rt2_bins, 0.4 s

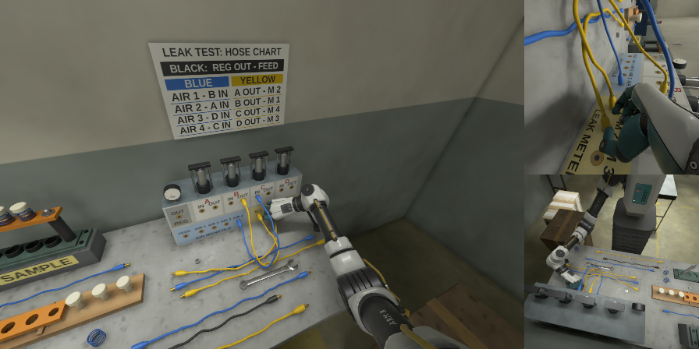R 613 -295 898, 74 13 -66, -12 99 5, 12, tips 18 28 107, 17 66 108, 6 44 74, -10 41 66, -21 39 59. Base. Head -22 33. Camera 85 -38 1498, 76 -31 -56, -38 -93 1

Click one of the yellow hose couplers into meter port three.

0 101 126 172 127 130 115 207 127 125 128 127 131 128 128 128 128 128 128 128 128 128 128 128 128 128 128 128
